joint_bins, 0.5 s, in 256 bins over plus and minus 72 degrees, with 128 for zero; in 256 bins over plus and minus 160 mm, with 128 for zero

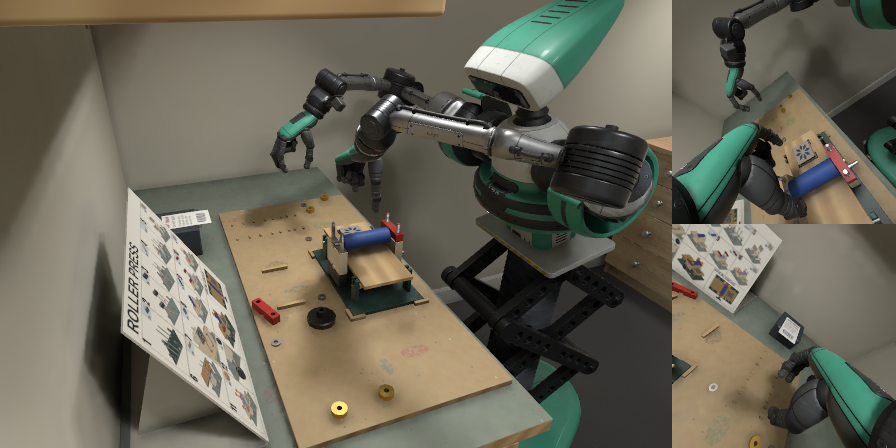R joints 147 78 -118 116 82 -70 40, 528 -313 984, -1 0 -100, 100 0 -1, 44, tips 15 17 125, 23 76 125, 6 76 125, -10 40 66, -21 39 60. L joints 134 33 -104 98 137 -58 -33, 462 -25 1013, -4 0 -100, -1 100 0, 59, tips 15 4 124, 15 -98 126, 6 -43 74, -10 -40 66, -21 -39 59. Torso joints 162. Base. Camera 831 767 1415, -32 -82 -47, -93 36 1

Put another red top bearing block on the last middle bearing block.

128 128 128 128 128 128 128 117 128 128 128 128 128 128 128 128 128 128 128 128 128 128 128 118 123 122 107 124 131 120 161 128 129 128 128 127 128 128 128 128 128 128 128 128 128 128 128 128 128 128
